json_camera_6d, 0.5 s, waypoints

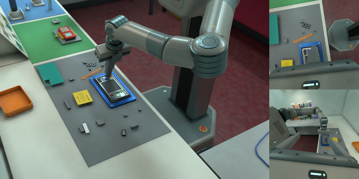R -181 -450 1189, 62 73 -27, -78 55 -30, 128. L -109 -73 1220, -20 53 82, 86 -30 41, 0. Base. Camera 754, 4 -77 -63
{"right": {"position": [-0.181, -0.450, 1.189], "rotation": [0.064, -0.398, -0.915, -0.778, 0.554, -0.296], "gripper": 0.128}, "left": {"position": [-0.109, -0.073, 1.220], "rotation": [-0.460, -0.792, 0.401, 0.864, -0.297, 0.406], "gripper": 0.000}, "base": [0.000, 0.000, 0.000]}

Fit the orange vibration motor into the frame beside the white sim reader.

{"right": {"position": [-0.181, -0.450, 1.189], "rotation": [0.065, -0.399, -0.915, -0.778, 0.553, -0.297], "gripper": 0.128}, "left": {"position": [-0.105, -0.077, 1.218], "rotation": [-0.458, -0.795, 0.397, 0.864, -0.294, 0.408], "gripper": 0.027}, "base": [0.000, 0.000, 0.000]}
